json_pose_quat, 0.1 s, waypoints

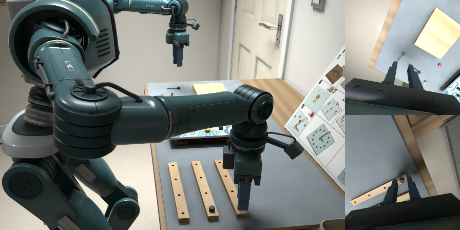R 420 -396 49, 1 0 -100, -25 -97 0, 25. L 374 371 121, 0 0 -100, 27 -96 0, 28. Base. Camera 218 -958 498, 9 91 -41, 99 -10 0
{"right": {"position": [0.420, -0.396, 0.049], "rotation": [0.002, -0.992, 0.125, -0.006], "gripper": 0.025}, "left": {"position": [0.374, 0.371, 0.121], "rotation": [0.001, -0.991, -0.137, 0.000], "gripper": 0.028}, "base": [0.000, 0.000, 0.000]}

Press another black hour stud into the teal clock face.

{"right": {"position": [0.421, -0.394, 0.038], "gripper": 0.026}, "left": {"position": [0.373, 0.371, 0.122], "rotation": [0.003, -0.991, -0.132, -0.001]}}
